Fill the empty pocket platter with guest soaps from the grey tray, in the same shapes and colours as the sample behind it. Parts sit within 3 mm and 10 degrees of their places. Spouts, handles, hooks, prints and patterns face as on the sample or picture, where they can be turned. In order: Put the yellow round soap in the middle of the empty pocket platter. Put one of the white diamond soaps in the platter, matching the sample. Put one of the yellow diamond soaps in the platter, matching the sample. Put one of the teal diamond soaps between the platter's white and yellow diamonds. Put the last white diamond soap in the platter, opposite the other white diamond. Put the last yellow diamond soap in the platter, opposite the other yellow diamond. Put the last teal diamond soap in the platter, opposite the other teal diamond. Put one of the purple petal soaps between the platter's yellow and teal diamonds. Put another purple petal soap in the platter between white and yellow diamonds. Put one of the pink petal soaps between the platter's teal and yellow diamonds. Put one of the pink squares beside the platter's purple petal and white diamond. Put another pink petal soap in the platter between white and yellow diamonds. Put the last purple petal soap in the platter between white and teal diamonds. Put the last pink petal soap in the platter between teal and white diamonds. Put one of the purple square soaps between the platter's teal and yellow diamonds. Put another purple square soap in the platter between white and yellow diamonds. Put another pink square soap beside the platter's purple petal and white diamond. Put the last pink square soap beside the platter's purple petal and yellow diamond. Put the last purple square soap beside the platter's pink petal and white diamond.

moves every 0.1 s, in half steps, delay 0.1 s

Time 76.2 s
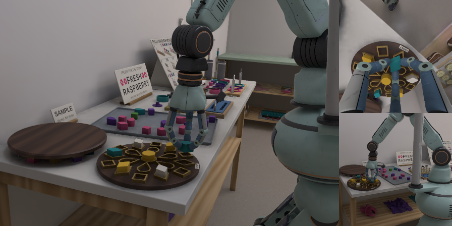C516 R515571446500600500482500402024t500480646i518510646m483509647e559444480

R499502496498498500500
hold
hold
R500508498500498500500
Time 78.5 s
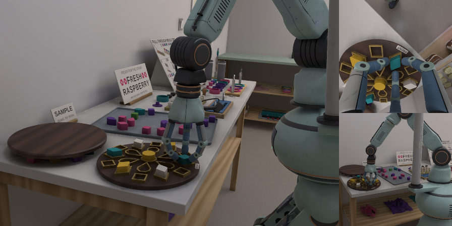C516 R514577443500600500488500401032t500476646i521512647m479512647e556447477

R495466527
R491472549
R488478572
R485486587500502500500
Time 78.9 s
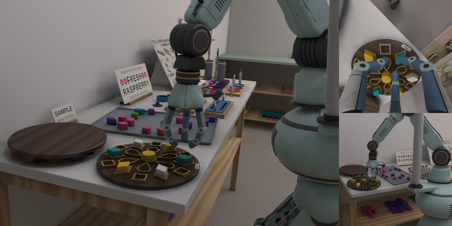C516 R513570448500600500488500401032t500476646i521512647m479512647e559442483

R485492597
R483494599
R483498601
R484500603502502500500
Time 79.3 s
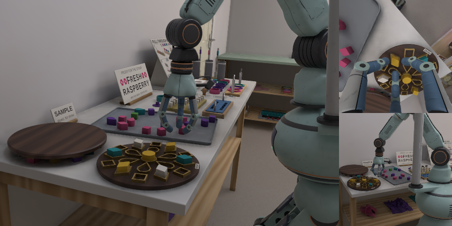C516 R510568468500600499487499401032t500476646i521512647m479512647e560439493

R483500601
R483500601
R483502599
R483504599
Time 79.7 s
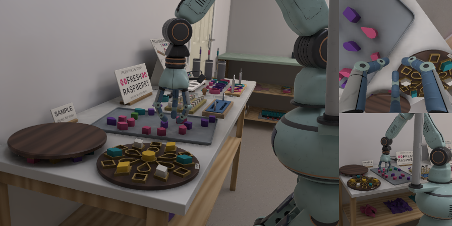C516 R506568488500600499487500401032t500476646i521512647m479512647e560439504

R483508597
R484512593502502500500
R487520580
R491526567500502502500
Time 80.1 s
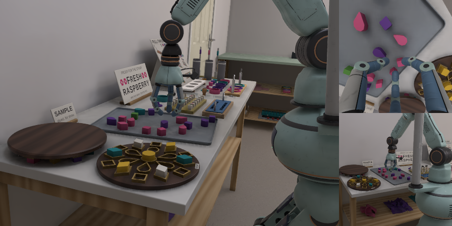C516 R502569512501600500486500401032t500476646i521512647m479512647e558441513

R491528547
R495528527
R498518513502500500500
hold
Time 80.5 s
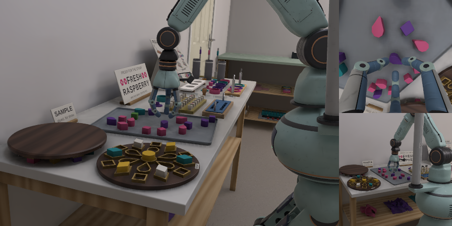C516 R500575523500600499485499401032t500476646i521512647m479512647e554445518

R500500500
hold
R500502500
R498512498
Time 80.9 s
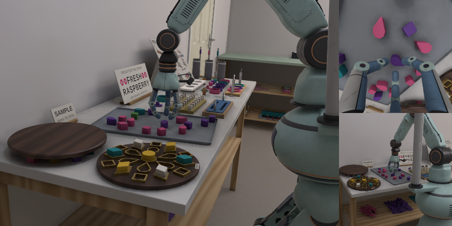C516 R500576523500600500485500401032t500476646i521512647m479512647e553445518

R498524498
R498528500
R500526500
R500518500
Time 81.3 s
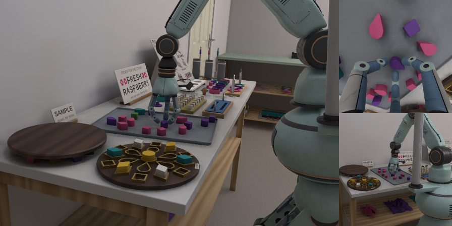C516 R500580523500600500485500401032t500476646i521512647m479512647e551448518

R500510500
R500504500
hold
Rt500504500i495497500m505498500
hold
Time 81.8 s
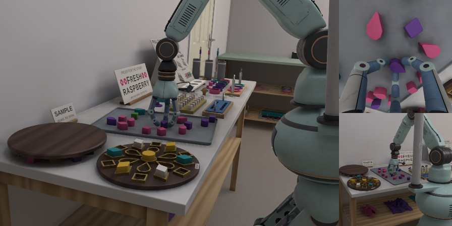C516 R500583523500600500485500401032t500476646i521512647m479512647e549449519

Rt500504500i495497500m505498500
Rt500504501m505497500
Rt500502499i495497498m504497498
Rt500505498i492495496m507495496
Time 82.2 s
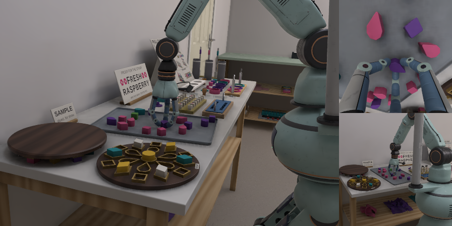C516 R500583523500600500485500401024t500480647i517510648m483510648e549449519

Rt500505497
Rm507497496
hold
hold
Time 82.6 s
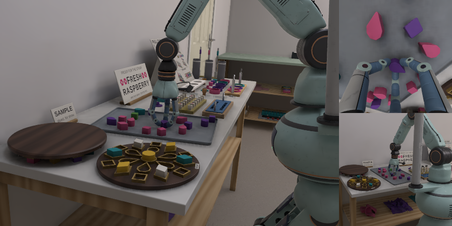C516 R500583523500600500485500401023t500480647i516509647m484509646e549449519

R500486500m506497497
R500472500500502500500
R502464498500506500500
R500460490500510500500
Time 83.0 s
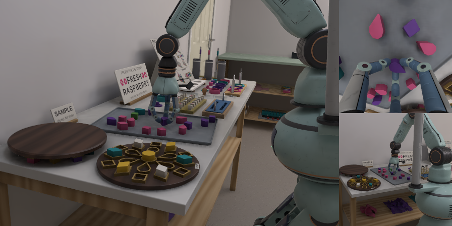C516 R500579523500600500484500401023t500480646i516509647m483510646e551448518

R500462471500520500500
R502468451500528500500
R506478427500532500500
R506484409500534500500
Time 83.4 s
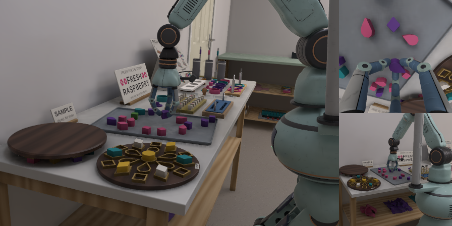C516 R500571515500600500468500405023t500480646i516509647m483510646e556443515

R509490400500534498500
R508494398500534498500
R508498396498534500500
R508500396498534500500
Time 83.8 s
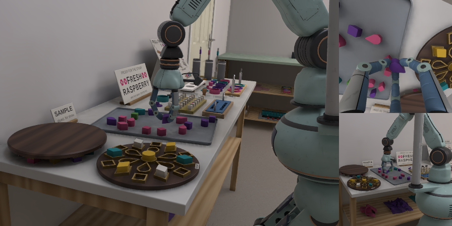C516 R502569496500600501448501415023t500480646i516509647m483510646e557441505

R508502398500534500500
R508504394500536500500
R506506399498534500500
R508506407498534500500
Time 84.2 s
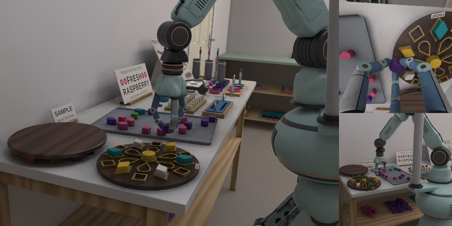C516 R504570471500600501426501433023t500480646i516509647m483510646e557442495

R506508417498534500500
R505512432498534500500
R503516453498530500500
R502516471500524500500
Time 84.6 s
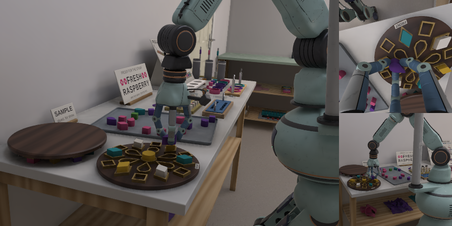C516 R506572454500600500411500454023t500480646i516509647m483510646e555445485

R502508487500514500500
hold
R500500500
hold
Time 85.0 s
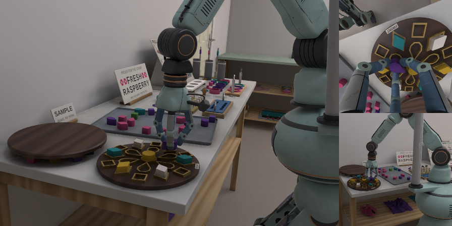C516 R506574452500600501408500462023t500480646i516509647m483510646e554447483

R500502500
R500508500
R500516500m505497498
R498520500
R498522500
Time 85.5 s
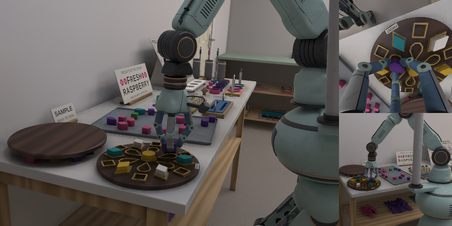C516 R506576452500600500408500462023t500480646i516509647m483509646e554448482

R500518500
R500512500
R500508500
R500506500t500504498i495497497m504498498
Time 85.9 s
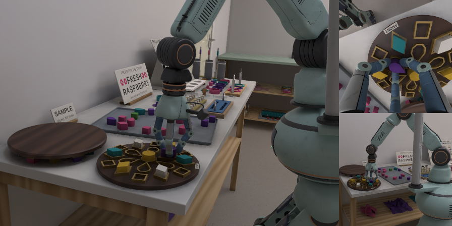C516 R506579452500600500408500462023t500480646i516510647m483509646e552450482

Rt500501499i498499499m501499499
Rt500499500i501501500m499501500
Rt500497500i503501500m498501500
Ri502501500m498501500
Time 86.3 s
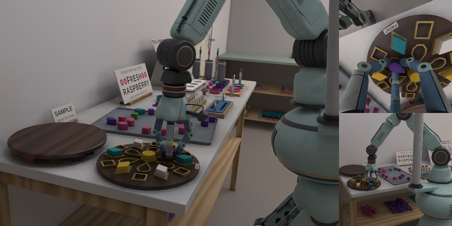C516 R505580452500600500408500462024t500479646i517510647m483510646e551450481

hold
Ri502501500m499501500
hold
hold
R500488500
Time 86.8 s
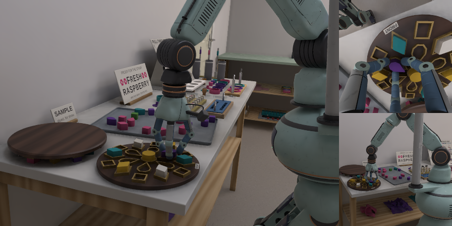C516 R506580452500600500408500462030t500477646i520512647m480511646e551450481

R500476500
R500466502500498500500
R504462509500496500500
R512466528500492498500
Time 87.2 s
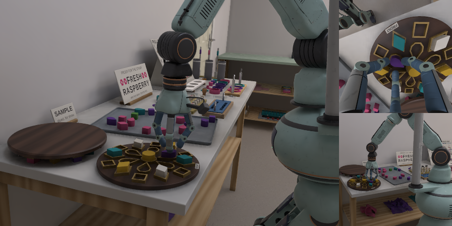C516 R506575452500600500408500461030t500477646i520512647m480511646e553448483

R518472549500488498500t500499500m499501500
R527478572500486500500
R534484587500484500500
R538490597500484500500
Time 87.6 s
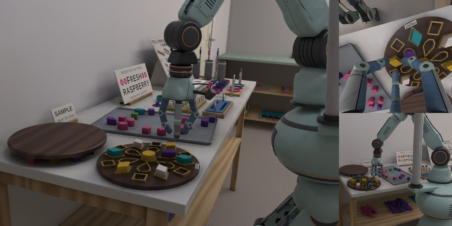C516 R510569464500600500412500453031t500476646i520512647m480512646e559441489

R541494602500484500500
R541498602502486500500
R541500602502486500500
R538500600502486500500
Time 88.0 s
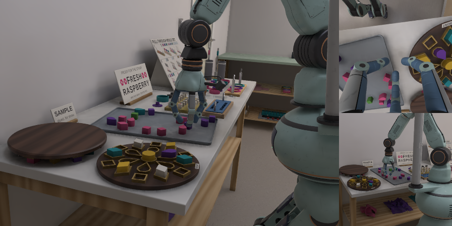C516 R518568484500600500417500444032t500476646i520512647m479512646e565435501

R539500602502486500500
R538500600502486498500
R539502602500484500500
R538508598500484500500
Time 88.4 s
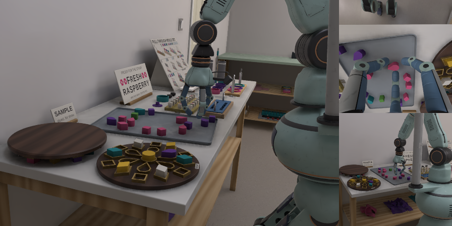C516 R527568508500600499425500434032t500476646i520512647m479512646e571431510

R537512593502486500500
R532518581502486500500
R525524566502484500500
R516528548502486500500
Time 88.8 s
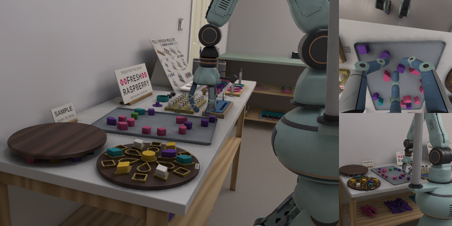C516 R535571527500600499433499426032t500476646i520512647m479512646e573431519

R510528529502490500500
R505518513
R503506504502498500500
hold
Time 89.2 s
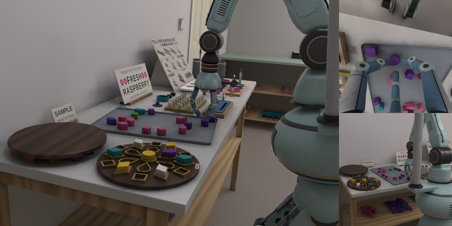C516 R536576533500600500438500422032t500476646i520512647m479512646e570434523

hold
R498514500
R496526501
R498530500
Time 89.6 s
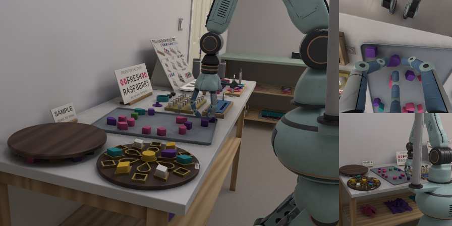C516 R536578533500600500438500422032t500476646i520512647m479512646e569435523

R500526500
R500518500
R500510500
R500504500500498500500
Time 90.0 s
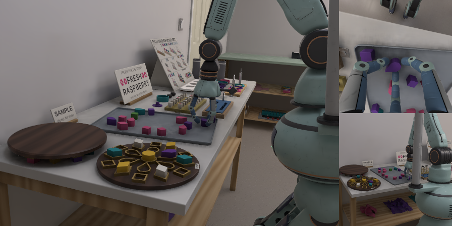C516 R536583533500600500438500422032t500476646i520512647m479512646e564438525

hold
hold
Rt500504500i495497499m504498500
hold
Rt500504500i495497500m504497500
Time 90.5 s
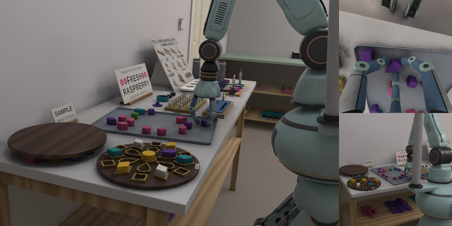C516 R536583533500600500439500421030t500476646i519511647m480512646e563439525

Rt500504500i496498500m504497500
Rt500501500i498499499m503498499
Rt500504498i494496496m507496496
hold
Rt500505498m506497497
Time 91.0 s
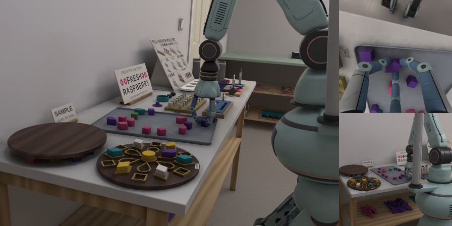C516 R536583533500600500439500421023t500479647i516509646m483510647e563439525

hold
Ri494498498
hold
R500498500
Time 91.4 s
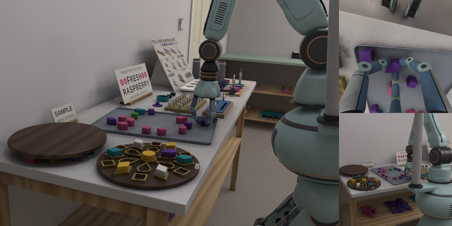C516 R536583533500600500439500421023t500479646i516509646m483510646e563439525

R500486500
R498472500
R498462498500502500500
R496458491500504500500
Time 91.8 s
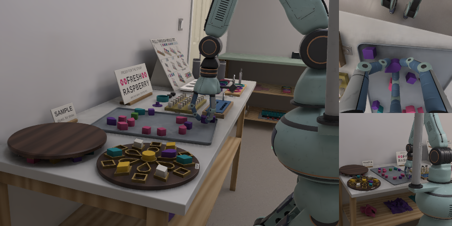C516 R536579533500600500438500421023t500480646i516509646m483510646e566437524

R488462472500508500500
R478468451500510500500
R466476429500512500500
R458484412500512500500
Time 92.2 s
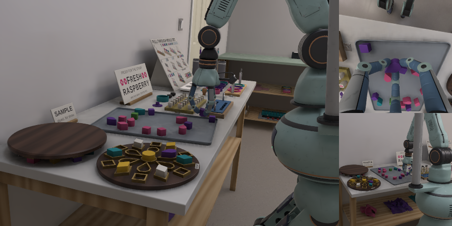C516 R533571525500600501434500425023t500480646i516509646m483510646e572432519

R457492405498512498500
R454496401498512500500
R453500399498512500500
R453500397498512500500
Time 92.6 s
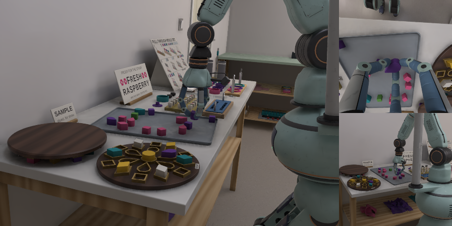C516 R523569504500600501427501432023t500480646i516509646m483510646e569433511

R453502399498514500500
R453502399498514500500
R454502401498512500500
R451502400498512500500
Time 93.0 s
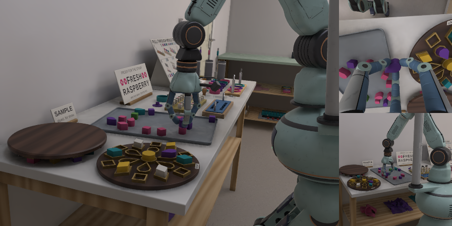C516 R514569485500600501421501438023t500480646i516509646m483510646e563437501

R451502400500512500500
R453500399500512500500
R453502399498512500500i494496497m505496498
R454504401498512502500
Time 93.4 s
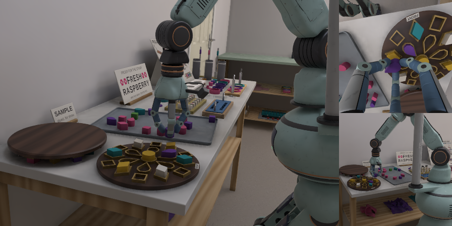C516 R504569463501600501416501446023t500480646i516509646m483510646e556443489

R454506403498512502500
R457508409498512500500
R462510420498512500500
R469512435498512500500
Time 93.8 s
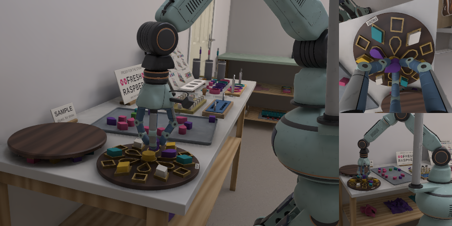C516 R494571439501600501411501455023t500480646i516509646m483510646e550453478

R479514455498510502500
R488516472500508502500
R493510487
R497502496498502500500
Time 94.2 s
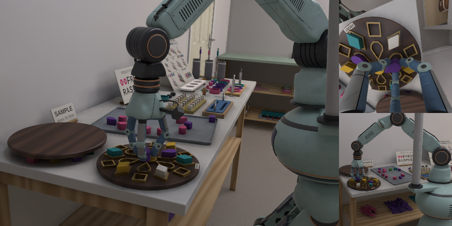C516 R490574431500600501408500461023t500480646i516509646m483510646e547460471

hold
R500500502
R500502500
R500508500500498500500
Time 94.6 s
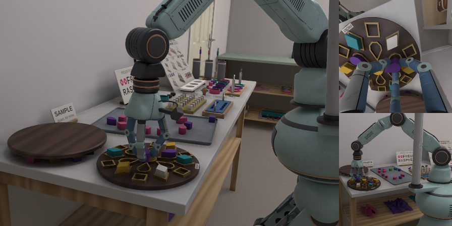C516 R490574430500600500408500462023t500480646i516509646m483510646e547460471

R500516500
R500520500500498500500
R500520498
R500516500
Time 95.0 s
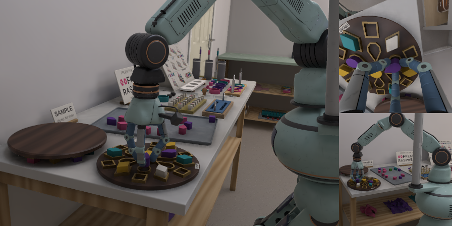C516 R490577430500600500408500461023t500480646i516509646m483510646e546462471

R500512500
R500510500
R500506500t500504498i496497498m504498498
R500504500t500501499i499499499m501499499
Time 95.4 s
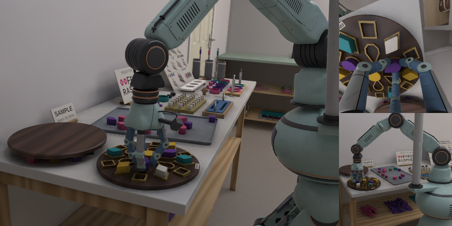C516 R490580430500600500408500461023t500480646i516509646m483510646e545464470

Rt500499500i501501500m499501500
R500500500t500498500i502501500m498501500
Rt500498500
hold
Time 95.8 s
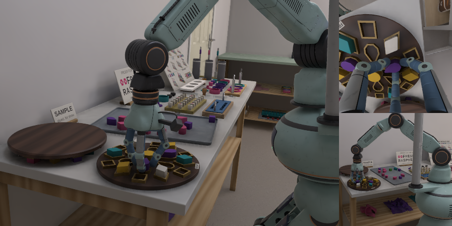C516 R490580430500600500408500461026t500478646i517510646m481511646e545464470

Ri501501500
Ri502501500
Rm499500500
R500498500
R500488500
R500476500
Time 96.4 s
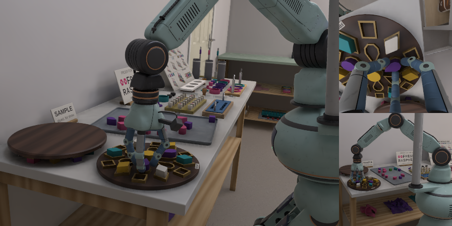C516 R490580430500600500408500461029t500477646i520511646m480511646e545464470

R501466504
R502464510
R509466527
R516472548t500499500i501501500m499501500
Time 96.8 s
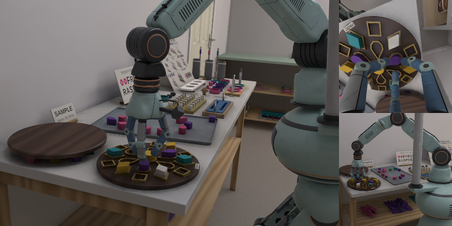C516 R490572432500600500408500461030t500477646i520511646m480511646e547460472

R522478569
R529484584
R533490593
R534494599502502500500
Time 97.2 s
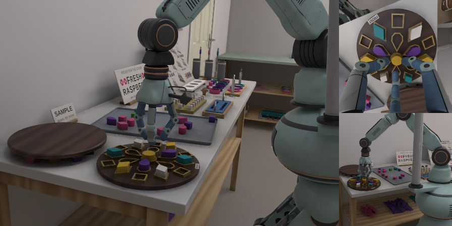C516 R494568445500600499408500461032t500476646i521512646m479512646e551451480

R532498600
R532500600
R534500599
R534498599
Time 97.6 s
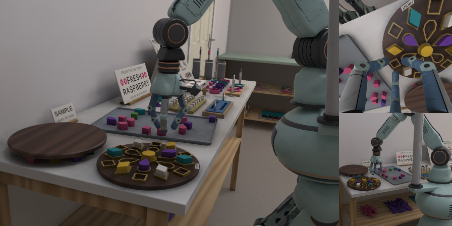C516 R502568469500600500408500461032t500476646i521512646m479512646e556443492

R534500601500502500500
R532504598
R531508596
R530512590
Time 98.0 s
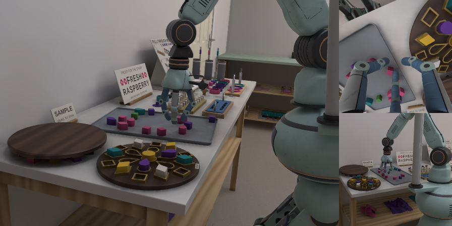C516 R509568491499600499407499462032t500476646i521512646m479512646e561438503

R526518580
R521524563502502500500
R515528544
R509528527
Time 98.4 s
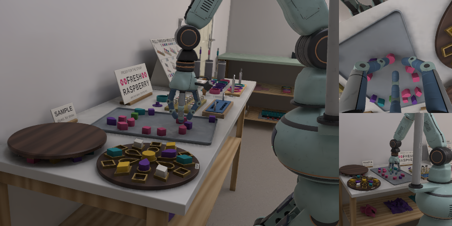C516 R514573507500600499407500463032t500476646i521512646m479512646e562437510

R505518513
hold
hold
hold
R500512498
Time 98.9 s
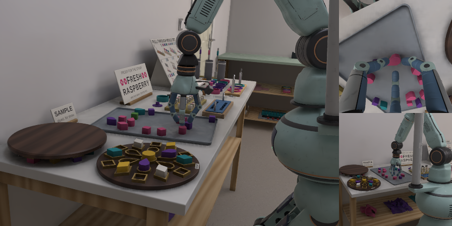C516 R515576510500600500407500463032t500476646i521512646m479512646e560439512

R500526498
R500530498
R500526500500498500500
R500518500
